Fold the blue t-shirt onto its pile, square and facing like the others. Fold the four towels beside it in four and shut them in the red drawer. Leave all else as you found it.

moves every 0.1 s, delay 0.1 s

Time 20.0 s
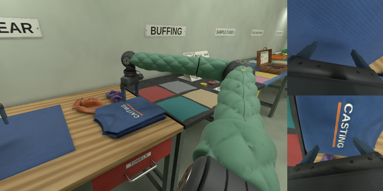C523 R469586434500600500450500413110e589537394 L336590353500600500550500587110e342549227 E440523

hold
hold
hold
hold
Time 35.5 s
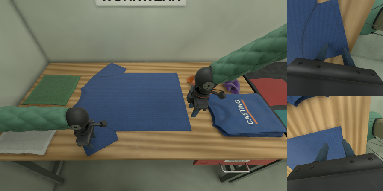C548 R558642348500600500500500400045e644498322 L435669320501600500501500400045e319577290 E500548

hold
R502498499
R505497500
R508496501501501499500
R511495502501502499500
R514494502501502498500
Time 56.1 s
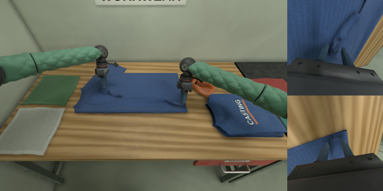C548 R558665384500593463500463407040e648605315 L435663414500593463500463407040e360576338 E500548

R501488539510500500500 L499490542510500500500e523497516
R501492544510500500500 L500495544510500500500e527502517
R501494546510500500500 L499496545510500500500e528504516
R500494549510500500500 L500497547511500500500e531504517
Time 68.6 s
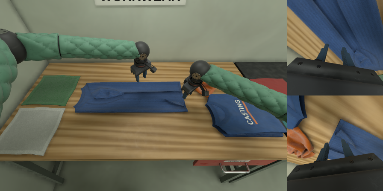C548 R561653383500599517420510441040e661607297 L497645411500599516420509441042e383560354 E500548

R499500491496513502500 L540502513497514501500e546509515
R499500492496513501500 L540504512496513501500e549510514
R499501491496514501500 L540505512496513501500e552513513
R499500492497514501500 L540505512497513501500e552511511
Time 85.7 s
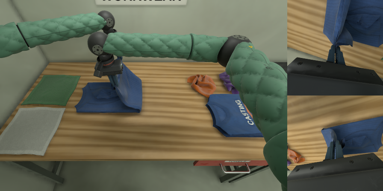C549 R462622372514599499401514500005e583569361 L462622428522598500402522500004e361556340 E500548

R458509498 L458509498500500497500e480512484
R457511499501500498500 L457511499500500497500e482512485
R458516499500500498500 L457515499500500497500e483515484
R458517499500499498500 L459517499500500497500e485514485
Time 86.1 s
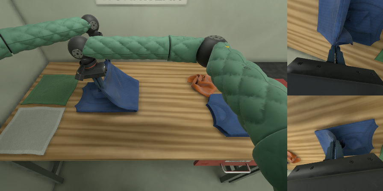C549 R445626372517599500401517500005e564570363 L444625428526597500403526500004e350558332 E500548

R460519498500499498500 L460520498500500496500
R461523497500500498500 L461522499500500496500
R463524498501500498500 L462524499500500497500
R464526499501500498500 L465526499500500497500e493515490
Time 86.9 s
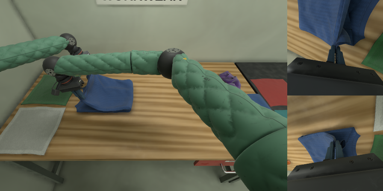C549 R415649372524597499403524500005e528580358 L414648428536593500407536500004e338569318 E500548

R478538499501500498500 L478539498500500497500
R482538499500500498500 L482538499501500497500
R487533498500500498500 L487532499501500497500
R492521498 L492521499e508514505
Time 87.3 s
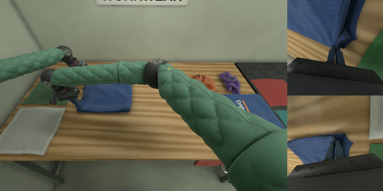C549 R406665372528596499404528500005e515587352 L405664428541591500409541500004e338577315 E500548

R497510499501500499500 L497510499500500499500
L500502499
hold
hold
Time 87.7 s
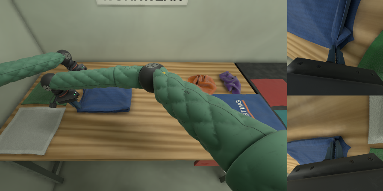C549 R404669372530596500404530500006e511590349 L404669428542591500409542500004e338579314 E500548

hold
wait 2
R502498498 L502497499
hold
hold
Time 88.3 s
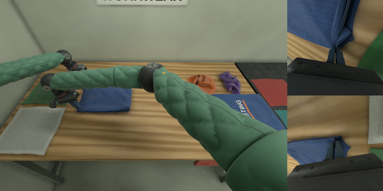C548 R404669372530596500404530500006e511590349 L404669428542591500409542500004e338579314 E500548

hold
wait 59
R500498499500500501500 L500498499500500501510
R499497499500500502512 L499497499500500503513
R499497499500500503500 L499496499500500506500
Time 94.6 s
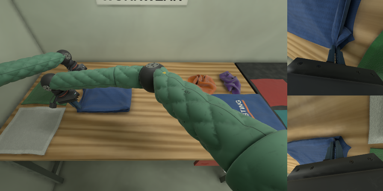C548 R404669372529596500404529500006e511590349 L404669428542591500409542500004e338579314 E500548

R498496499500500504522 L499496499500500507514
R498496499500500505500e498501499 L499496499500500508500
R498496499500500505512 L498496499500500508511
R498497499500500505500 L498496498500500509500
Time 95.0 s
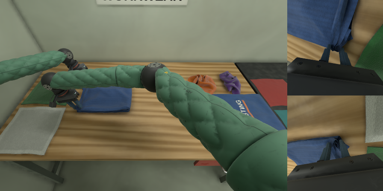C549 R403668372524597500403524500028e513590350 L403668428533594500406533500028e339577316 E500548

R497497499500500505510 L497497496500500509511
R497497498500500506500 L498497494500500510500
R497497498500500505505 L498497494500500510505
R499498499500500504500 L499497494500500508500
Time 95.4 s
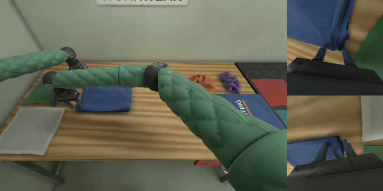C549 R401668372517599500401517500050e516590351 L401667427521598500402521500050e339574317 E500548

R499498499500500503500 L500497495500500506500
R500498499500500502500
L501498499
hold
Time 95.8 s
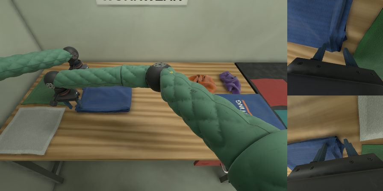C549 R401667372513599500401513500055e517591351 L401667426513599500401513500055e339572318 E500548

hold
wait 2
R501503499 L501503499
R501508499 L501508499e509505509
R501511499 L501511498e509508508
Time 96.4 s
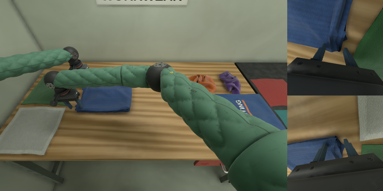C548 R401668372512599500401512500055e518591351 L401667426513599500401513500055e339573318 E500548

R501510499 L500509499e509510508
R501510499 L500510498e509510508
R501510499 L501509499e509509508
R502506499 L502506499e509509508
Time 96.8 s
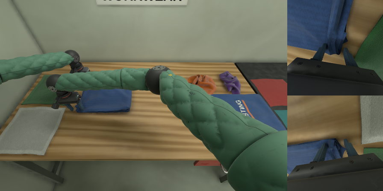C549 R401673372513599500401513500055e517594350 L401673426513599500401513500055e340574319 E500548

R502503499 Le507509505
L501501499
hold
hold
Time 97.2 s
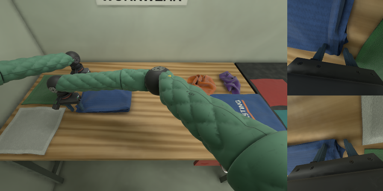C548 R400674372513599500401513500054e516595350 L401674426513599500401513500055e340575320 E500548

hold
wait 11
R504503499500500500488 L503501499500500501487
R506503499500500500477 L506501499500500501476
R508503499 L508501499
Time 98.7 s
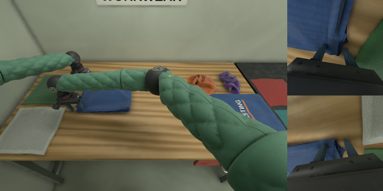C548 R401674373513599500401513500046e516595350 L401674427512599500401512499055e341575320 E500548

R508503499500500501486 L508501498500501500468
R507504499 L505501498
R506504499500500501491 L504502498500500501490
R506504498 L505502498
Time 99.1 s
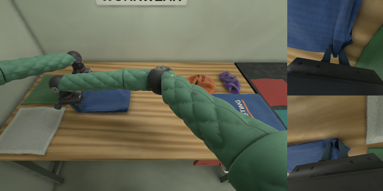C548 R403674373513599500401513500016e518595351 L403673427513599500401513500014e341575320 E500548

R506505498500500500494 L504503498500500501496
R506504499 L505503498
R505505499499500500497 L505503498500500500497
R505505499
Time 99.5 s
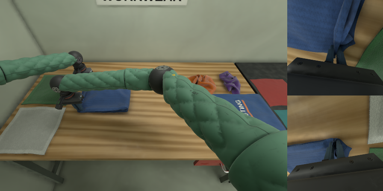C548 R404673373513599501401513500008e520595352 L405673427512599500401512500008e342575321 E500548

R506505499 L504503498
hold
R505505499500500500500 L504503499
hold
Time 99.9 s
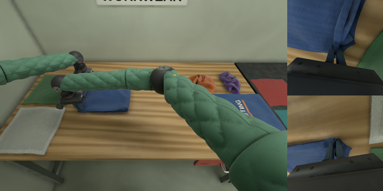C548 R405673373512599500401512500008e521595352 L406673427513599501401513500008e342575321 E500548

hold
L502503498
hold
hold
hold
hold
hold
hold
hold
hold
R504505499
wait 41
R503501499 L502499498
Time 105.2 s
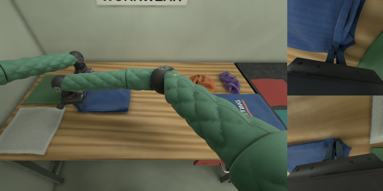C548 R405673373512599500401512500008e522595352 L406673427513599500401513500008e342575322 E500548

R503498499500500500506 L502496498499500500506
R503495498 L501494499
R502493498500500500512e495496499 L501491499500500500517
R501492498 L500491498
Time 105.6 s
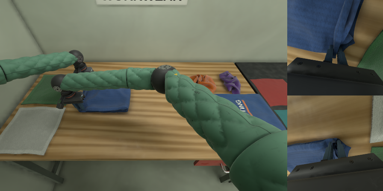C549 R406672372512599500401512500023e523594352 L406672426513599499401513500023e342575321 E500548

R500493499500500499510 L499492497500500499510
R499495499500500497500 L498495498500500498500
R499496500500500497505 L498496499500500497505
R499498500500500497500 L498498499500500497500
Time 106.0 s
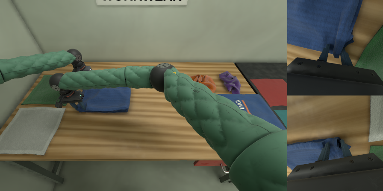C548 R405671372515599500401515500040e521592352 L405670426515599500401515500040e341574319 E500548

L498499498500500498500
R500503499500500499500 L500502498
R501506499 L501505499
R501508498 L501508499
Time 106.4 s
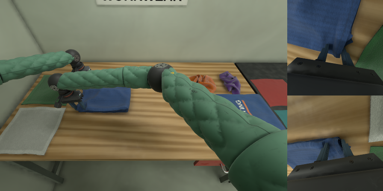C549 R405672373517598500402517500039e519592351 L405671425517599500401517500040e340575318 E500548

R501507499 L501508499
R500504499 L501504499
L501501499500500500497
L501501499500500500496
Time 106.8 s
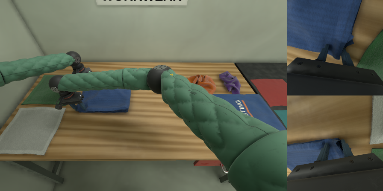C548 R405674373517599500401517500039e518594351 L404674426517599500401517500040e341576319 E500548

R501502499 L501501499500500500490
L501500499500500500505
L501500499500500500509
hold
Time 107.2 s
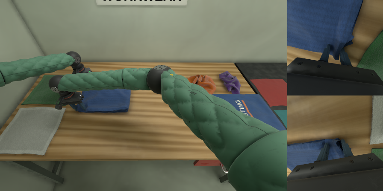C548 R405674373517599500401517500039e518594351 L404674426517598500402517500030e341577319 E500548

hold
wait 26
R502502499500500499496 L501500498500500499497
R503502499500500498492 L502500498500500498492
R504502499500500497500 L503500499500500497500
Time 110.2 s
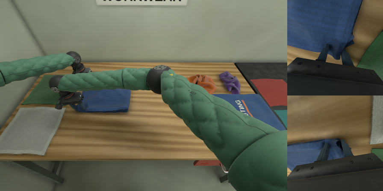C548 R405674373517598500402517500039e518594351 L404674426518598500402518499039e341577319 E500548

R504502499500500496492 L504500499500500496496
R504501499500500495500 L505500499500500496500e505505504
R505501499500500494496 L504500498500500495496
R505501499500500494500 L504500499500500495500
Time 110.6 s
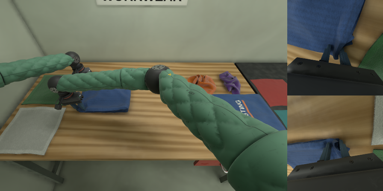C548 R406674373522598500402522500027e516593351 L405673426522597500403522499027e340577319 E500548

R506501499500500494495 L504500499501500494495
R505502499500500494500 L505500499501500494500
R505502499500500495494 L503500498500500495495
R505502499500500495500 L504501498500500496500
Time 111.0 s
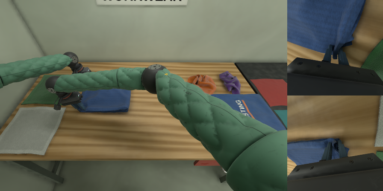C548 R407673373530596500404530500020e513592350 L407673426530596500404530500019e340578317 E500548

R505502499500501496494 L503501498500500497494
R505503499 L504501498500500498500
hold
hold
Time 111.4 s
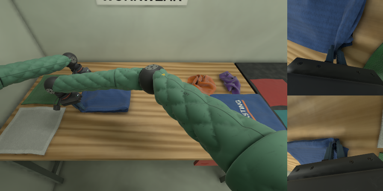C548 R408673373534594500406534500010e511592349 L407673426534594500406534500010e339579316 E500548

R503503499499500500495 L502501499500500500495
R503503499499500500495 L502501499500500500495
hold
hold
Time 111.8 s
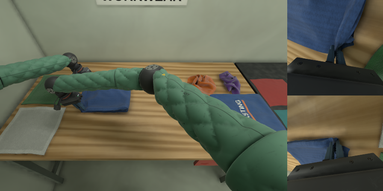C548 R408673373534594500406534500007e510592349 L408673426534594500406534500007e339580317 E500548

hold
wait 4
R502502499 L501500499
R502496499500500503500e501500500 L501495499500500503500
R502490499500500506500e508497504 L502489499500500505500
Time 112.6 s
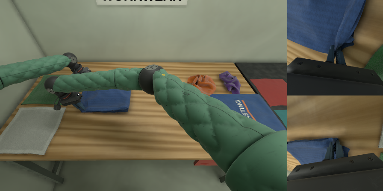C548 R408673373535594500406535500007e510592349 L408673426534594500406534500007e339580317 E500548

R503485499500500507500 L503484499500500507500
R504483498500500507500 L503481498500500507500
R503481498501500507490 L503479498500500507500
R503482498501500506500 L502482498500500507500
